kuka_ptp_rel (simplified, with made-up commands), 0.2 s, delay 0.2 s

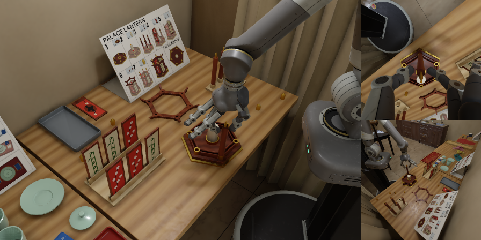R joints -6 6 -6 136 -9 43 -34, 417 3 181, 2 1 -100, 94 35 2, 32, tips 0 -29 176, 30 122 160, 0 26 178, -30 123 158. Torso joints 757. Base. Camera 457 806 969, 10 -71 -69, -99 -16 2

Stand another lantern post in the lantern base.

PTP_REL {A1 1.64, A2 -1.36, A3 -1.40, A4 -1.69, A5 -1.24, A6 3.71, A7 -3.96}
GRIP(33.2)
SET_index({index_x 0.0, index_y 1.2, index_z -0.7})
